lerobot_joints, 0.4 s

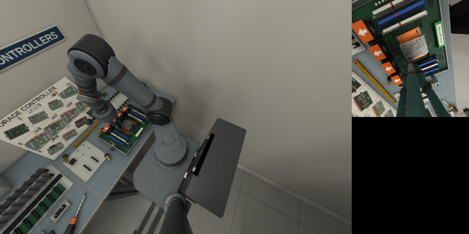R joints 43 -63 27 124 -8 33 81, 459 -1 67, 0 0 -100, -94 -35 0, 20. Torso joints 791. Base. Camera -27 111 751, 25 -44 -86, -87 -49 0
{"j1.pos": 42.8, "j2.pos": -63.2, "j3.pos": 27.1, "j4.pos": 124.4, "j5.pos": -8.3, "j6.pos": 33.3, "j7.pos": 81.0, "grip.pos": 15, "t1.pos": 790.6, "forward.pos": 0.0, "left.pos": 0.0, "turn_left.pos": 0.0}

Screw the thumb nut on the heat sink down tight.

{"j1.pos": 39.9, "j2.pos": -59.6, "j3.pos": 26.0, "j4.pos": 126.7, "j5.pos": -8.6, "j6.pos": 31.6, "j7.pos": 131.9, "grip.pos": 9, "t1.pos": 790.7, "forward.pos": 0.0, "left.pos": -0.1, "turn_left.pos": 0.0}
